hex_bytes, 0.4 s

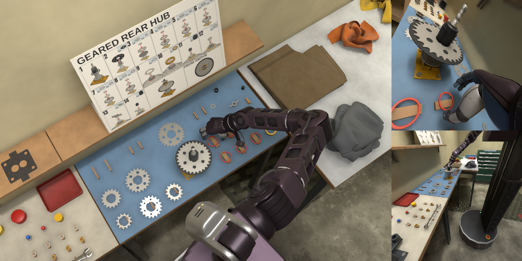R 57 1412 587, -2 100 0, -99 -2 14, 51, tips 13 7 104, 20 71 105, 5 72 105, -8 34 55, -18 32 50. Base. Camera 2256, -1 92 40, 100 1 0

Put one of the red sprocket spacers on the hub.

7F68069488008008005CD800800800800800800800800800800800800800800800800800800
